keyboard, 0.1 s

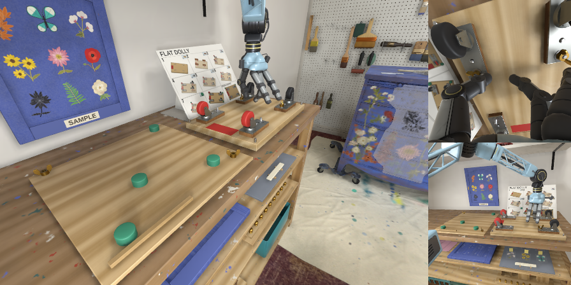R 150 248 864, 0 100 2, 58 1 -82, 36, tips 0 -28 175, 30 125 157, 0 31 178, -30 124 157. Base. Camera 321, -2 48 88, 100 4 0

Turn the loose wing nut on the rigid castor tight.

> a7 w4 z2 B 0 0 0.1
